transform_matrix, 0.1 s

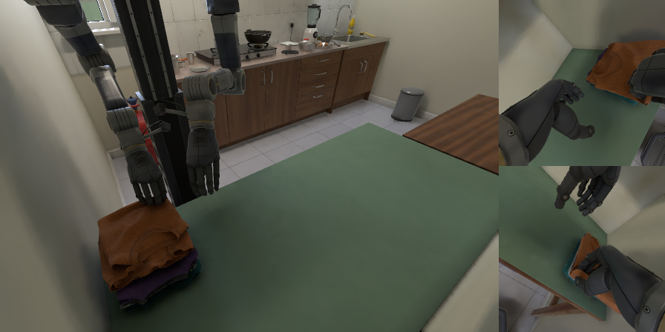R 300 -153 886, 15 -4 -99, 99 6 15, 5, tips 16 39 123, 21 59 125, 5 59 124, -13 56 122, -28 58 110. L 385 -48 957, 0 0 -100, -87 49 0, 64, tips 15 -7 124, 21 -86 125, 4 -86 125, -13 -86 122, -27 -89 109. Base. Camera 838 -180 1354, -67 42 -61, 54 84 -2
right matrix: -0.054 0.987 0.152 0.300 0.997 0.061 -0.041 -0.153 -0.050 0.149 -0.988 0.886; gripper: 0.005; thumb: 0.016 0.039 0.123; index: 0.021 0.059 0.125; middle: 0.005 0.059 0.124; ring: -0.013 0.056 0.122; little: -0.028 0.058 0.110
left matrix: -0.486 -0.874 0.000 0.385 -0.874 0.486 -0.001 -0.048 0.001 0.000 -1.000 0.957; gripper: 0.064; thumb: 0.015 -0.007 0.124; index: 0.021 -0.086 0.125; middle: 0.004 -0.086 0.125; ring: -0.013 -0.086 0.122; little: -0.027 -0.089 0.109
base: 0.000 0.000 0.000

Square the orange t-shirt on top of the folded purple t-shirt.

right matrix: -0.062 0.985 0.160 0.298 0.997 0.069 -0.038 -0.153 -0.049 0.157 -0.986 0.885; gripper: 0.007; thumb: 0.015 0.035 0.124; index: 0.021 0.061 0.125; middle: 0.005 0.062 0.125; ring: -0.013 0.062 0.121; little: -0.028 0.065 0.110
left thumb: 0.015 -0.008 0.124; ring: -0.013 -0.087 0.122; little: -0.027 -0.088 0.109
